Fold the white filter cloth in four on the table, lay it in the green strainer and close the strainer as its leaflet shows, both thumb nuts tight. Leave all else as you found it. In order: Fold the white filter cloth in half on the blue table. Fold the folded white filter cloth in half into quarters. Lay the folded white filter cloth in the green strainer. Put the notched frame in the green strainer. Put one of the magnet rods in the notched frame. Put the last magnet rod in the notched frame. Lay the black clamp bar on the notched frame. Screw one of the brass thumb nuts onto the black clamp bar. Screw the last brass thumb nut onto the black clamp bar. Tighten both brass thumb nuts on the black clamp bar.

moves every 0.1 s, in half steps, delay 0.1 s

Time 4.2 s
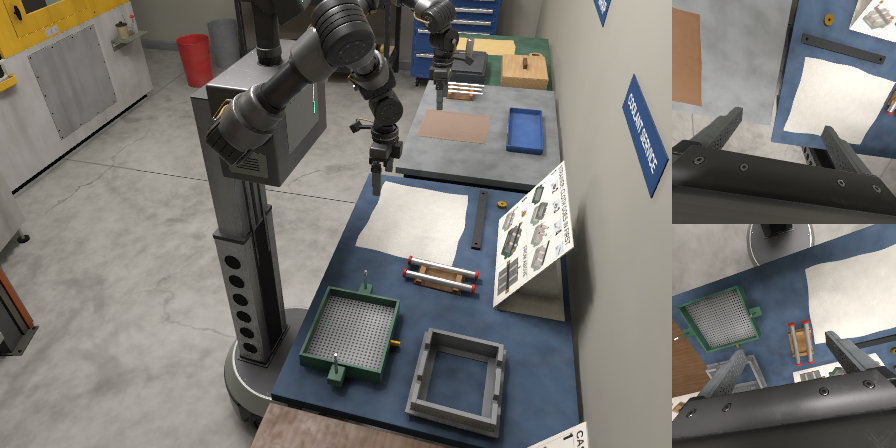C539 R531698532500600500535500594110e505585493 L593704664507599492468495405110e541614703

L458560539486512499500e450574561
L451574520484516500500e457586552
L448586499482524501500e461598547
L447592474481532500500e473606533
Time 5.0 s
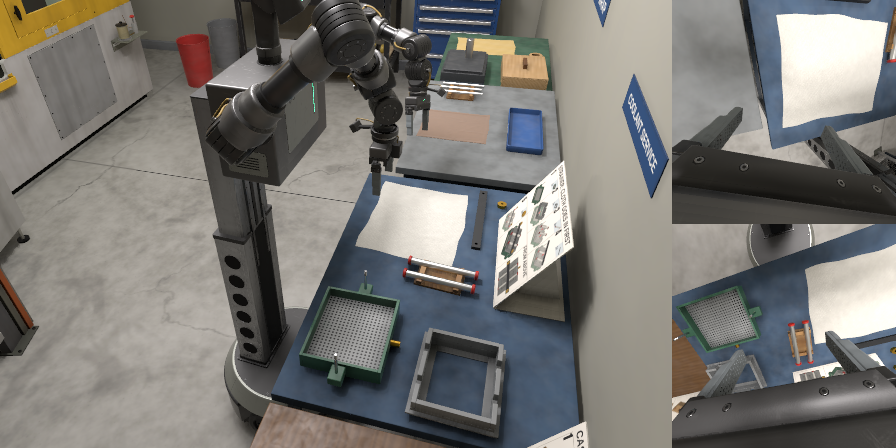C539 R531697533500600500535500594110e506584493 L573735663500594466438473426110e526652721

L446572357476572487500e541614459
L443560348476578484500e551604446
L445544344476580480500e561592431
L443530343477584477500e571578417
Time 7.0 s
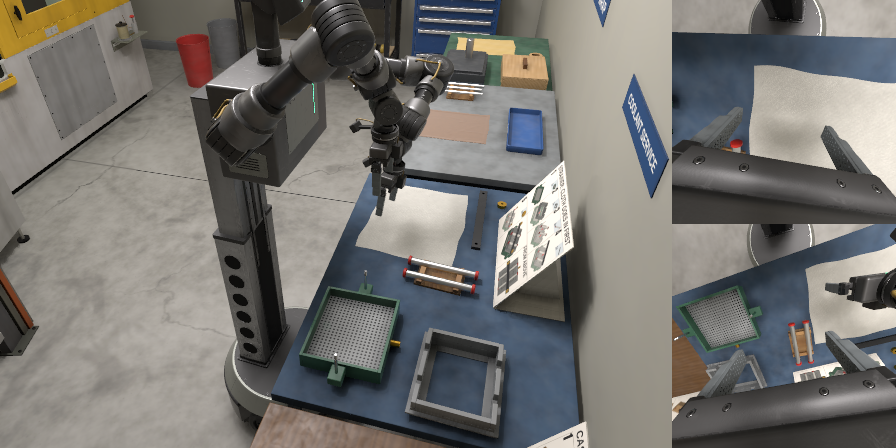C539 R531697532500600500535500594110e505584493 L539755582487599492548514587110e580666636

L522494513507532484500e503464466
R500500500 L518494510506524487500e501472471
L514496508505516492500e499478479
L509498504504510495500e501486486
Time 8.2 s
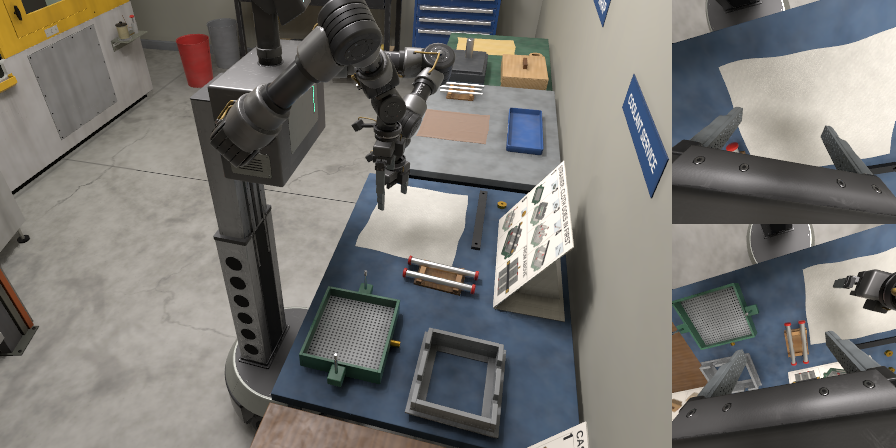C539 R534697536500600500530500595110e509585495 L545753590500600500567500574110e579656630

L501500506 B508501567
B509501572
B509501572
B508501568
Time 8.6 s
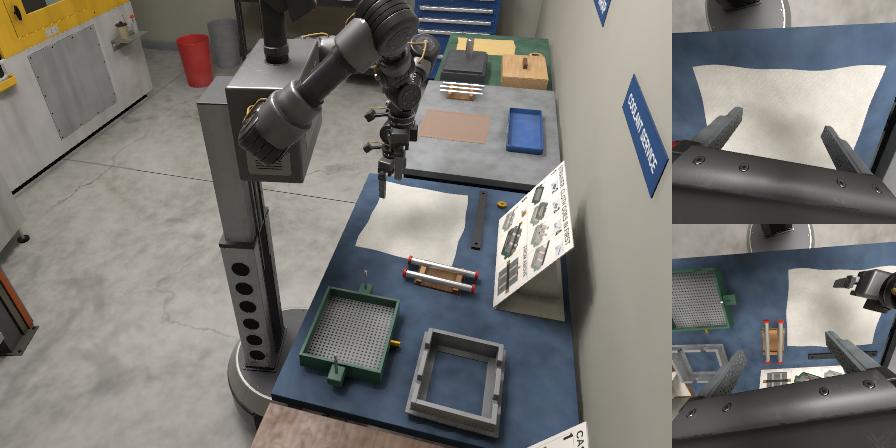C539 R545698554500600500511500599110e527585507 L545753609500600500551500586110e571656654

B507500561
B506500550
B504500536
B503500521
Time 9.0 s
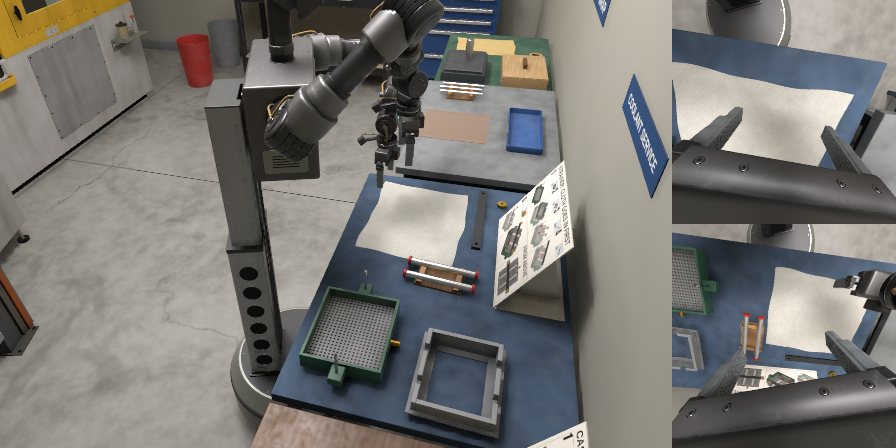C539 R550698570500600500494500600110e542585522 L541753624500600500536500593110e559656673

L500500496
R499500494
hold
hold
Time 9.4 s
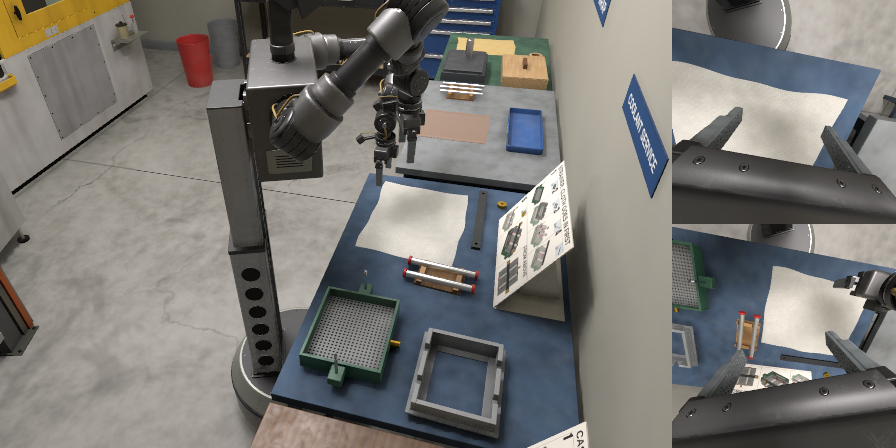C539 R551698572500600500492500600110e545585525 L541753625500600500534500594110e556656677

hold
hold
R518524506500536500492 L497508495500500500492
R536550509500570500484 L493514485500500500484
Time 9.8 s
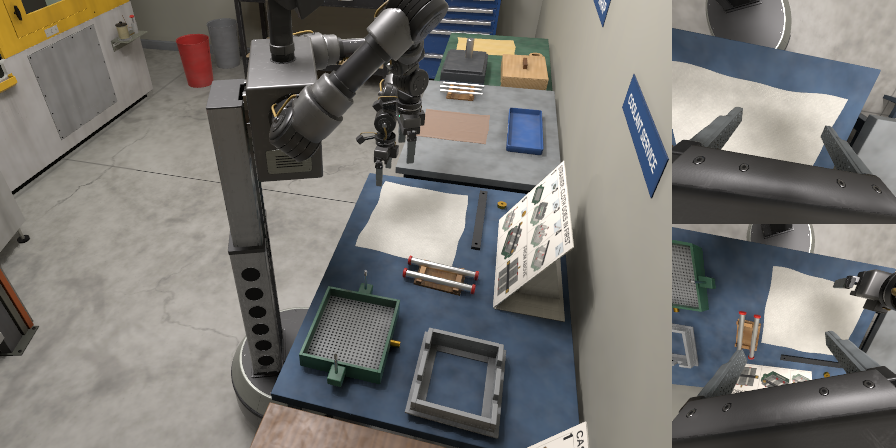C539 R551698572500600500494500600110e545585525 L541753626500600500534500594110e556656677

R546564510500588500500 L493520481
R549564512500590500487 L497520483500500500477
R546562514500590500500e551574504 L495520484
R543560514499588498492 L492518484500500500492
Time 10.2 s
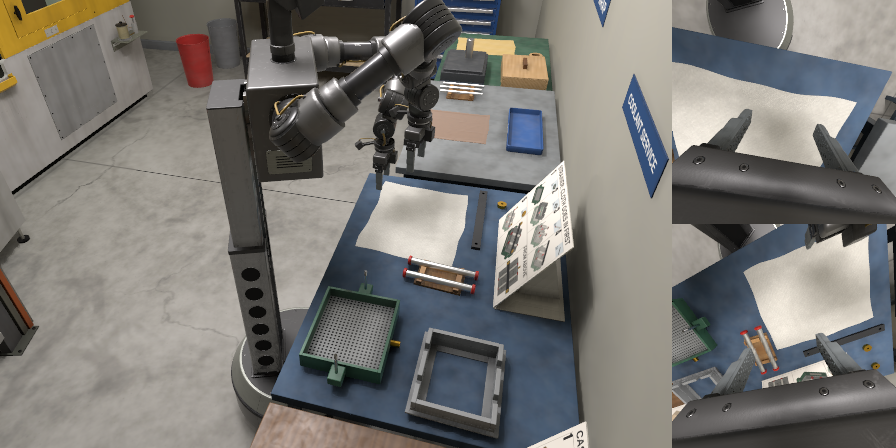C539 R560711574499600500553501585086e553596528 L540757622500600500534500594086e557660673

R541560513501588497500 L492518484
R542560512501588497492 L492518484500500500492
R542562512502588499500 L492518484
R545562513500590500492 L494518483500500500492
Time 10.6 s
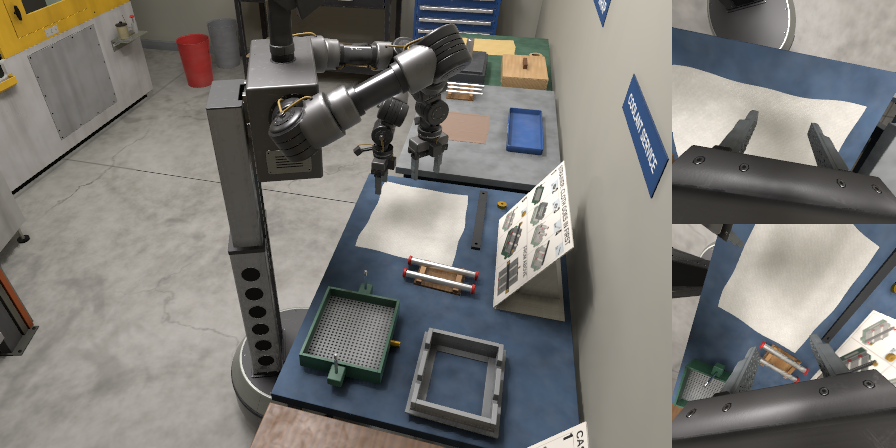C539 R569723577500600500593500538070e562611530 L538761619500600500534500594070e557664670

R545562513500588500500 L495518484
R545562513499588498492 L493518485500500500492
R545562513501588497500 L493516488
R543560514501588497496e513566513 L496512489499500498496
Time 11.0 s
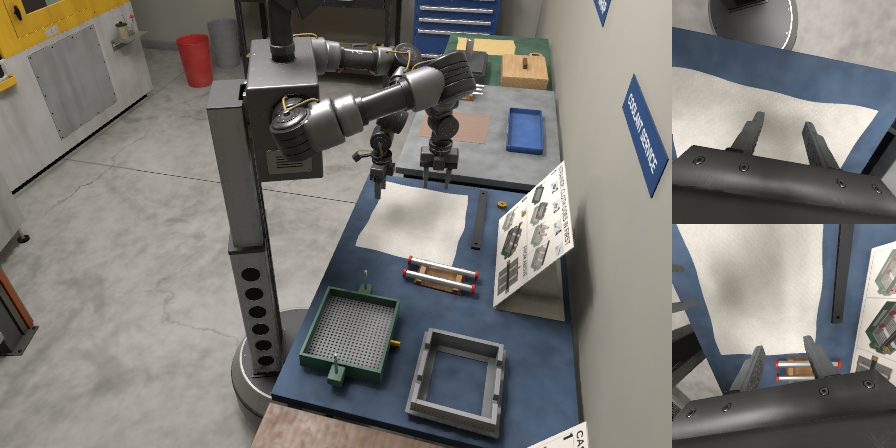C539 R578736579499600499597500475054e567626531 L537765615500600500534500594054e558668666

R542560512500588500500 L496512489
R543562514500590500500 L496512489
R545562513501590497500 L497510490
R545560513501588497500 L498508492
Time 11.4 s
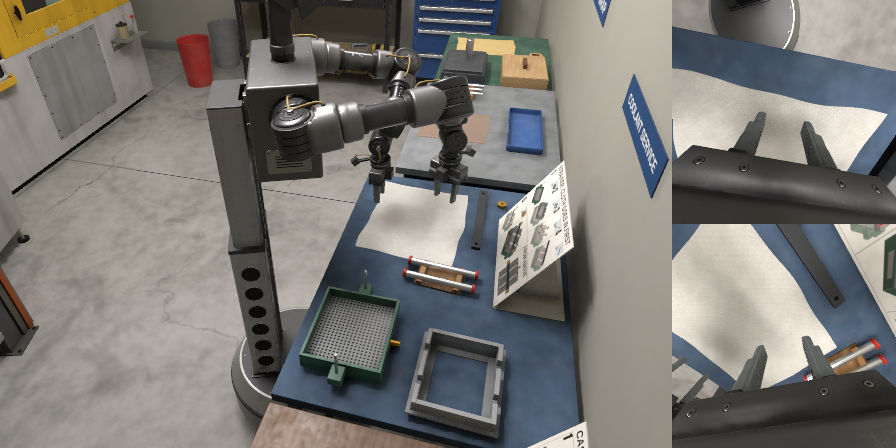C539 R587749582499600500564500423050e570641534 L536767613500600500534500594050e558670663

R545562513500588500500 L496508493
R543562514500588500500 L496508493
R543560514499588498500
R541556513499582498500 L498504497
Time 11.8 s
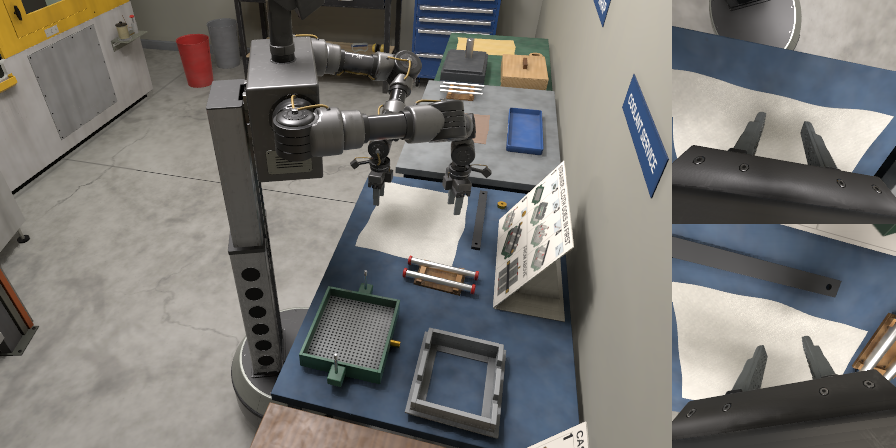C539 R596761584499600500506500400050e569657539 L536769612500600500534500594050e558672662

R531542509501562497500
R520528506501542497500
R511512503499520498500 L499500498
hold
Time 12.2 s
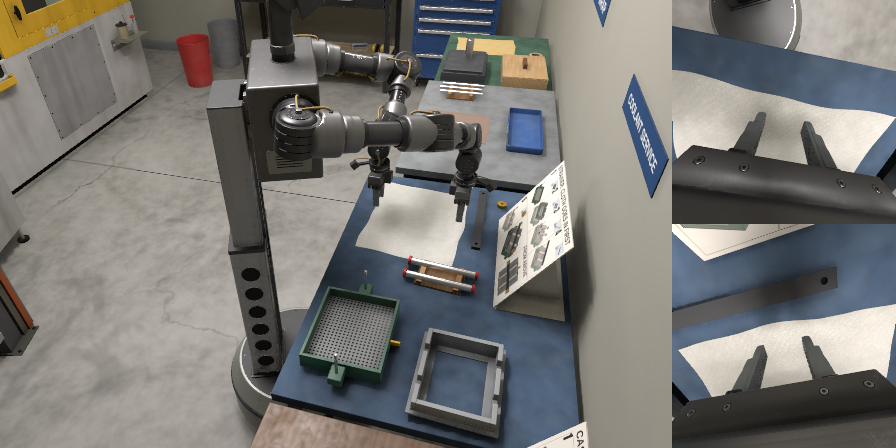C539 R602769586500600500466500406050e565669546 L535770612500600500534500594050e558673661

hold
R500500500502500499500
R500500500
hold
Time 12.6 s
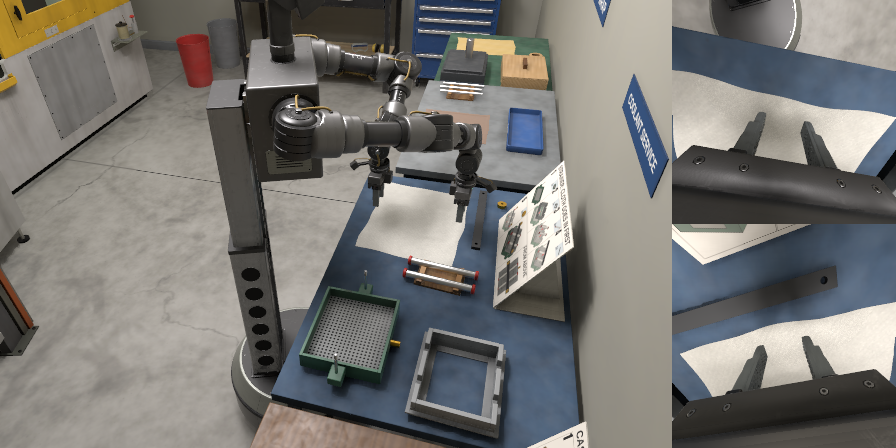C539 R602770586500600500465500406050e565670547 L535770612500600500534500594050e558673661

hold
R501524502 L501524502
R502548503 L499548503
R500562504 L499560503
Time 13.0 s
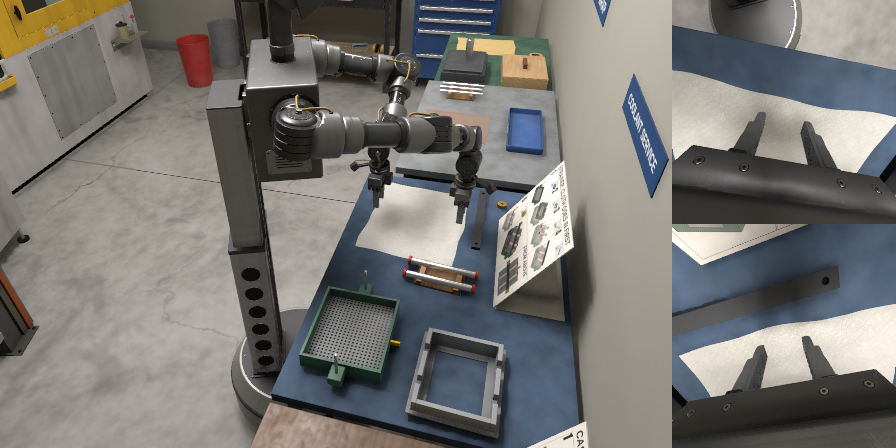C539 R602773586500600500465500406050e565671547 L536773612500600500534500594050e557674661

R502554503499500498500 L500554504
R499542503 L499542503
R498526501499500498487 L498526501500502500487
R501512502 L500510500
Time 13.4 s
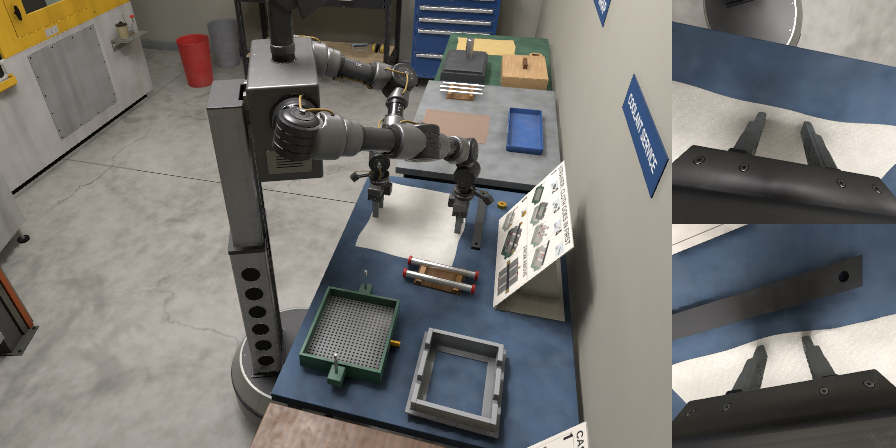C539 R602783587500600500465500406050e558681555 L535783612500600500534500594050e554683662

R501508502500500500490 L502506503500500500490
R502508503500500500490
R503508505500500500490 L504506507500500500490
R501508506500500500490 L504506507500500500490
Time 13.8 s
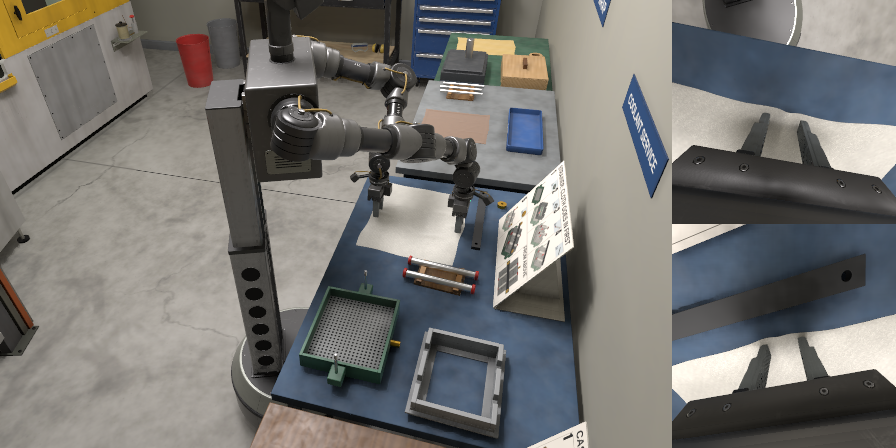C539 R603783587501600500465500406039e556683557 L535783612500600500535500594039e554683663

R501508506500500500490 L502506508500500500490e501496502
R500508504500498500490 L501506506500500500490
R499508503500498500490 L503506505500500500490
R500508500500500500491 L502506503500500500490
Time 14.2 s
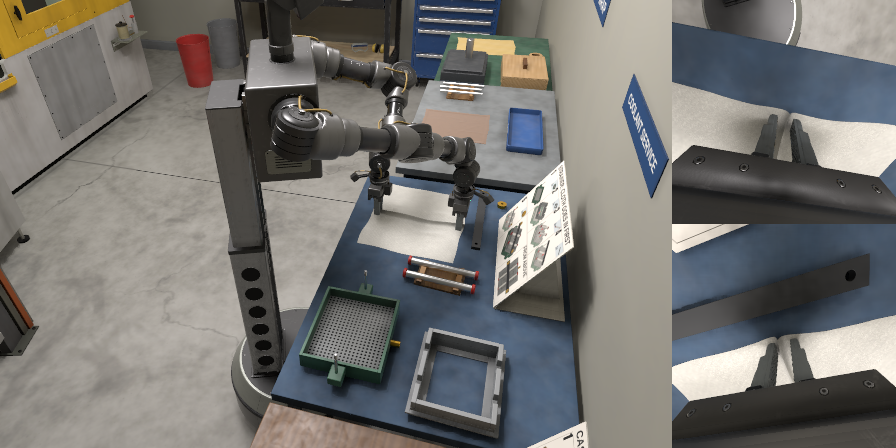C539 R603783588501600499466500406018e555684559 L536783613500600500535500594019e554682663

R500508500501500502491 L502506503500500500490
R500508500501500502495 L502506503500500500490
R500508500500500500495
L501506502500500500495
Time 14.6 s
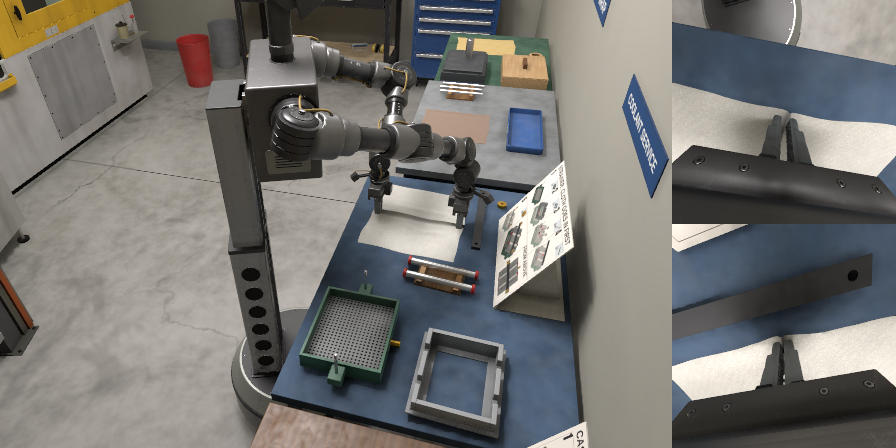C539 R603783589501600500466500406002e555684559 L536783613500600500535500594009e554682663

hold
hold
hold
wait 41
R501468506504500500500 L503466510
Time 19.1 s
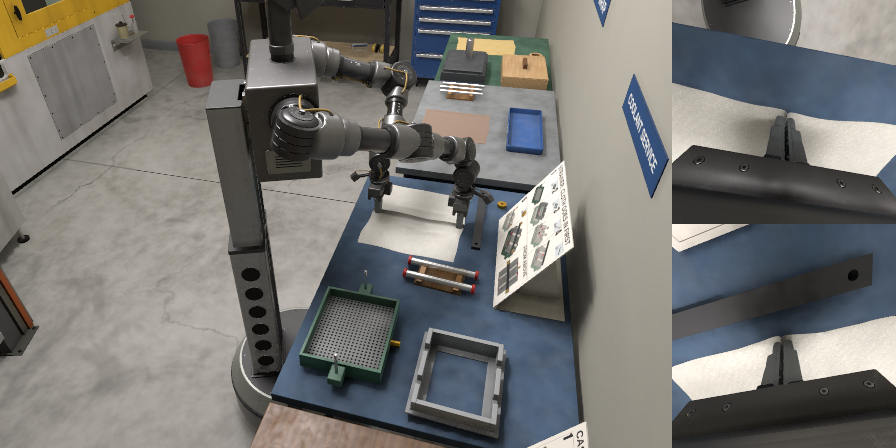C539 R603783589501600500466500406002e555684559 L536783614500600500535500594002e554682663

R506428517511500498500 L508424521
R514394531515500493500 L512398532
R509394541516500495500e537418449 L509398539
R508396551517500494500e526426470 L509400550
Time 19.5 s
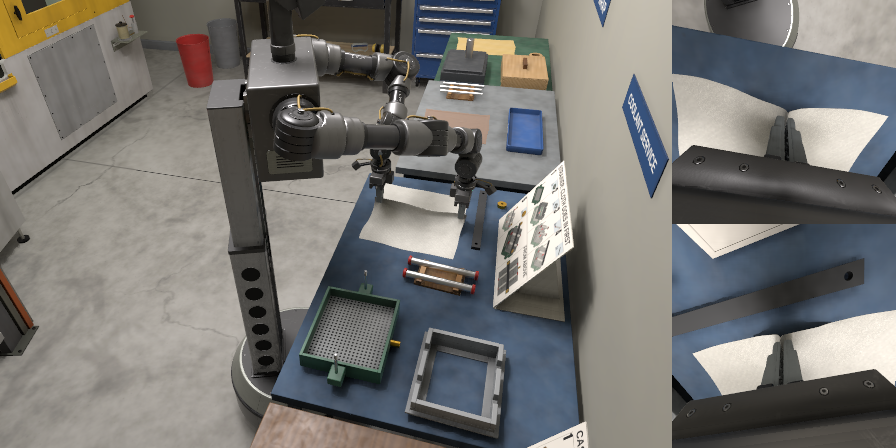C539 R604771592503600505466506406002e563673549 L538771617501600500535500594002e556672668

R510400559517500494500 L510402559
R513406560517500494500 L511406561
R512408558517500494500 L514408557
R510414548516500495500 L511414549e472412559
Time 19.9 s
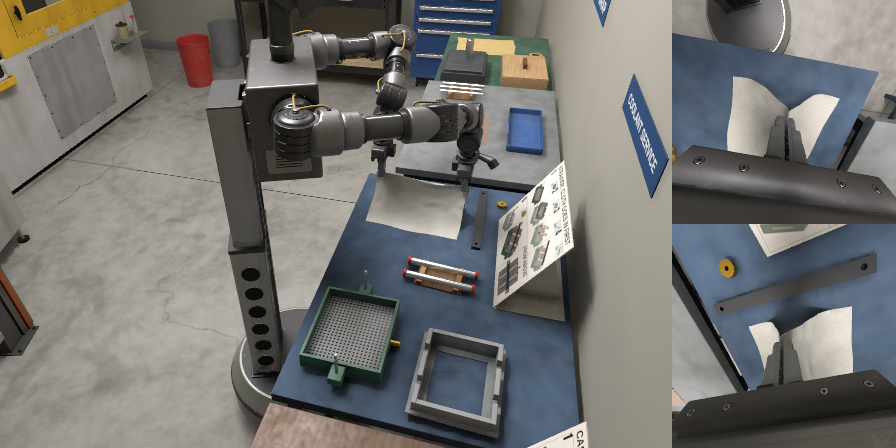C539 R606751603508598517466519408002e567660545 L539751628501600499535500594002e555654680

R504426533512500497500 L505426535
R491468489504500500500 L491468489
R478516443495500503500 L476516442
R473552416489500504500 L471552417
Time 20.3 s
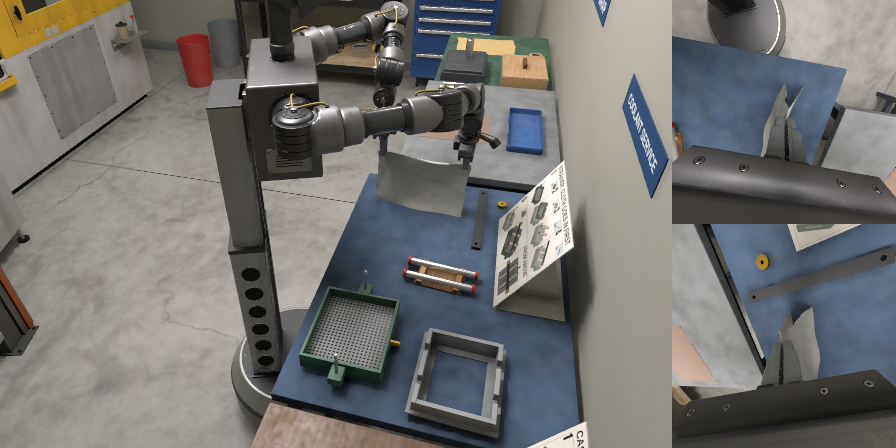C539 R607737609510596525467527409002e569652542 L540737634501600499535500594002e551641687

R475564412489500504500 L473564413
R475568419489500504500 L474566422
R471566429489500504500 L473566428
R469566433489500504500 L470566432e510564405
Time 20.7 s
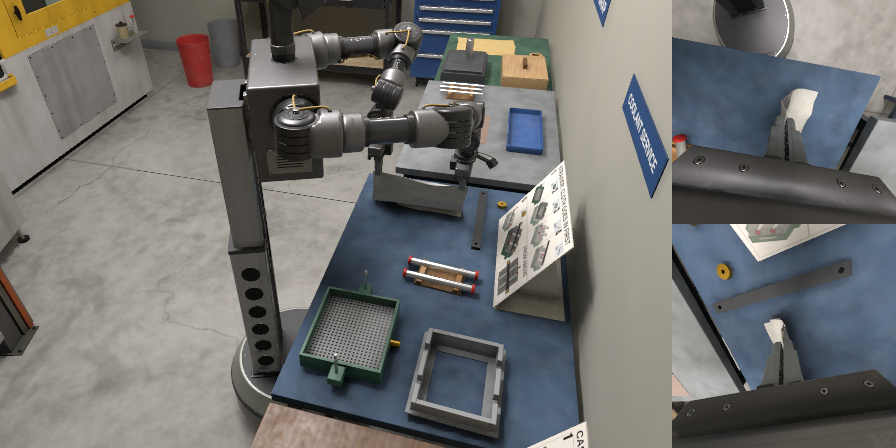C539 R602748592507598517466519408002e571657530 L535748617500600500535500594002e559653667

R471566429489500504500 L471566429
R475568424489500504500e498530462 L473566425
R475568424490500503500e498530466 L475566424
R474566427490500503500 L473566428
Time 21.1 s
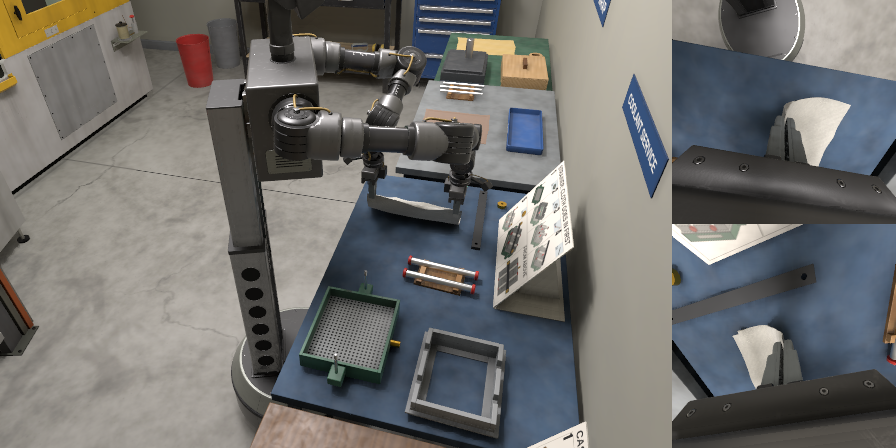C539 R596762578504599510466511407002e571664522 L529762603500600500535500594002e560667648

R473566428489500504500 L471568429
R471566429489500504500 L471568429
R474564429490500503512 L474562429500500500512
R479540442494500501500 L479538442
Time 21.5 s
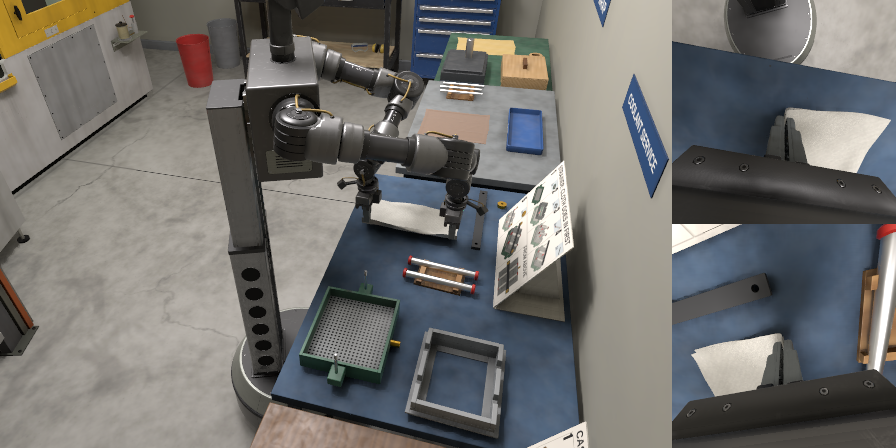C539 R590776563501600502466503406002e570671515 L524776588500600500535500594002e556680632

R488512461496500500522 L486512462499500498526
R491496473 L489496474
R489490478500500500500 L489490478
R493466485 L493466485
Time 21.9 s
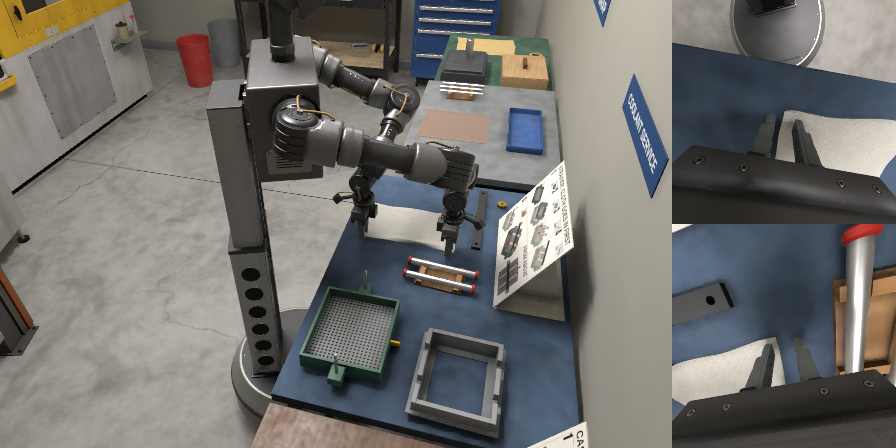C539 R587781553501600499466499406028e569674509 L520781579501600500535500594028e552685623

R497440490500502500506 L502440492500496500506
R498448501501526502500 L544448506501474502500
R498474508501552502506e503492501 L592476521501448502506
R499496514499570503500 L625494532501432502500
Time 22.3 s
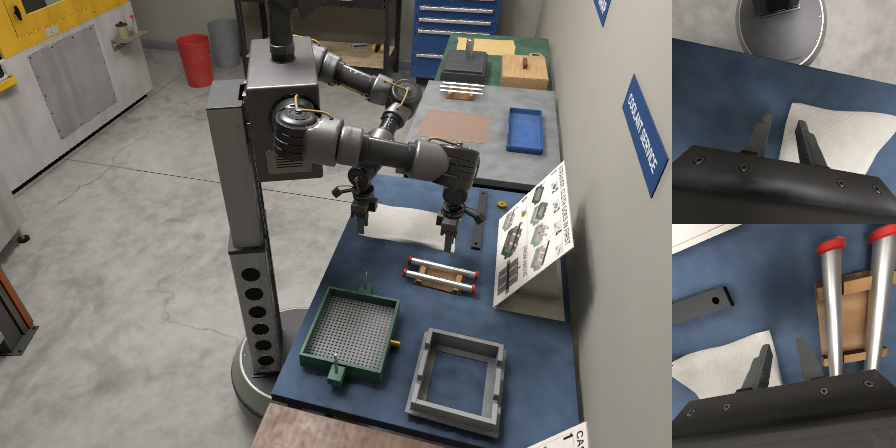C539 R586772551501600500460500408034e570668504 L522772577500600500529500596034e554679622

R503498517499572503506 L629498532498430501506
R501498513501572502500 L628498530500430500500e513482556
R499496510500572500506 L624496528500430500507
R498498508500572500500 L623494526502430499500
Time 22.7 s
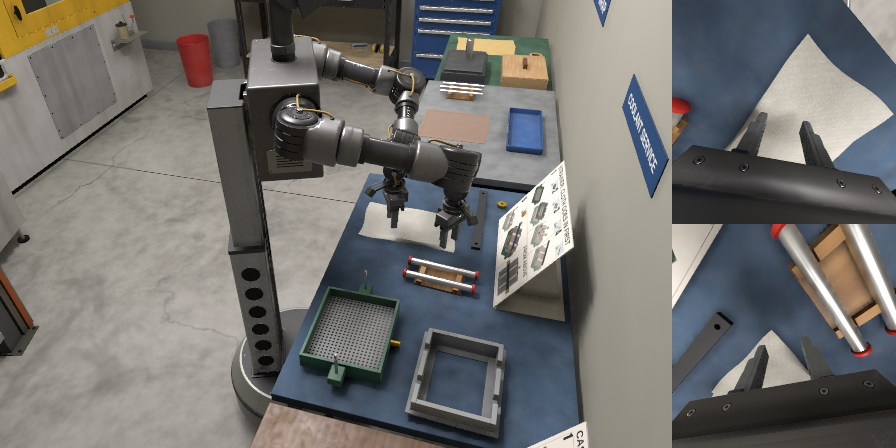C539 R587771554500600500421500439046e569671504 L548771583499600500480500598046e558675636

R500498512500572500503 L624496528502430499500
R501496513499572503500 L626498531500428500500
R499498514499572503500e498510508 L626498531500430500500
R500496512498568501500 L623496529502432499500
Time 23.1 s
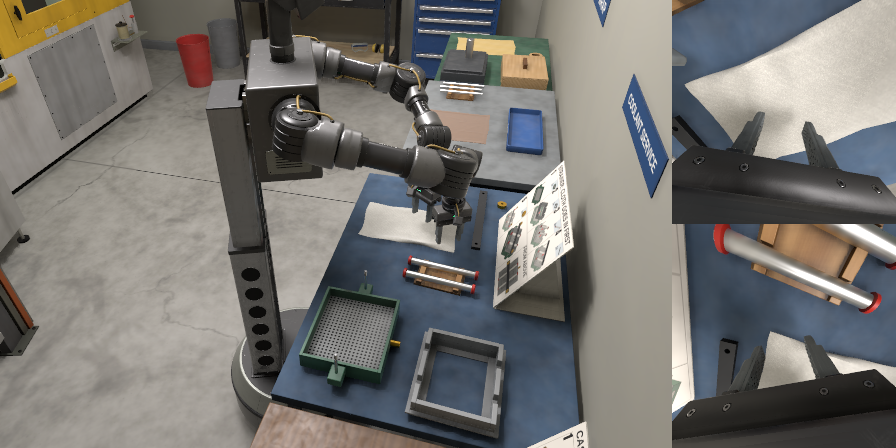C539 R586770556499600500401499486055e569675505 L573770589498600500435499576053e558674640

R499498510500562500500 L615496524502436499503
R499498505500546500500 L588496517502450499500
R499500503500530500500 L559498513502466499500
R499498503500514500500 L529498506502484499500
